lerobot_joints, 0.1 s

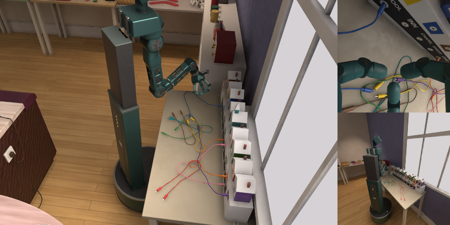R joints -3 0 122 -1 -92 113, 436 -68 162, 19 -59 -78, -54 -73 42, 21, tips 0 -19 137, 16 9 136, -16 9 137. Torso joints 741. Base. Camera -496 -1215 1309, 37 64 -67, 88 -48 2
{"j1.pos": -3.3, "j2.pos": -0.4, "j3.pos": 122.4, "j4.pos": -0.5, "j5.pos": -92.5, "j6.pos": 112.8, "grip.pos": 14, "thumb_x.pos": 0.0, "thumb_y.pos": -18.8, "thumb_z.pos": 136.7, "index_x.pos": 16.3, "index_y.pos": 9.4, "index_z.pos": 136.4, "middle_x.pos": -16.2, "middle_y.pos": 9.4, "middle_z.pos": 136.8, "t1.pos": 740.9, "forward.pos": 0.0, "left.pos": 0.0, "turn_left.pos": 0.0}

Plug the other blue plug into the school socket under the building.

{"j1.pos": -3.3, "j2.pos": -0.2, "j3.pos": 122.6, "j4.pos": -0.5, "j5.pos": -92.9, "j6.pos": 112.8, "grip.pos": 14, "thumb_x.pos": 0.0, "thumb_y.pos": -18.7, "thumb_z.pos": 136.7, "index_x.pos": 16.2, "index_y.pos": 9.4, "index_z.pos": 137.0, "middle_x.pos": -16.1, "middle_y.pos": 9.3, "middle_z.pos": 136.9, "t1.pos": 716.0, "forward.pos": 0.1, "left.pos": 0.0, "turn_left.pos": 0.0}
